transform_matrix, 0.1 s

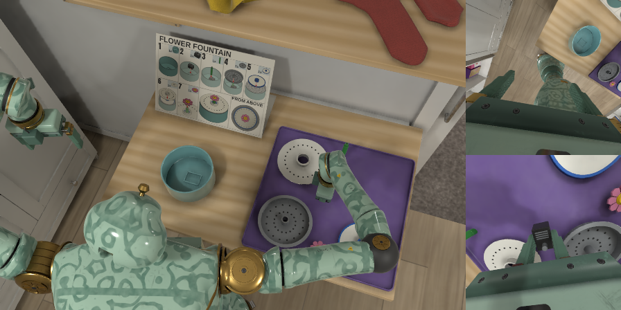R 368 -482 947, 0 -1 -100, -95 30 0, 31. L 326 217 1368, 0 -1 -100, 2 -100 1, 110. Base. Camera -164 -280 2279, 45 6 -89, 3 -100 -6
right matrix: -0.298 -0.955 -0.005 0.368 -0.955 0.298 -0.005 -0.482 0.006 0.003 -1.000 0.947; gripper: 0.031
left matrix: 1.000 0.017 0.003 0.326 0.017 -1.000 -0.014 0.217 0.003 0.014 -1.000 1.368; gripper: 0.110
base: 0.000 0.000 0.000

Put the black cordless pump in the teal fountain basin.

right matrix: -0.296 -0.955 -0.007 0.376 -0.955 0.296 -0.003 -0.435 0.005 0.006 -1.000 0.973; gripper: 0.000
left matrix: 1.000 0.017 0.003 0.326 0.017 -1.000 -0.015 0.217 0.003 0.015 -1.000 1.367
